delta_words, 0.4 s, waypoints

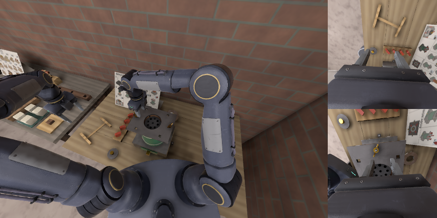R -133 516 369, 0 100 0, 35 1 94, 46. L -475 487 326, 0 100 0, 33 0 94, 72. Base. Camera 1592, 0 80 60, 100 0 0

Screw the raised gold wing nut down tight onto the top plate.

R left 13 up 3 near 1 ccw 40 L right 0 B500500500
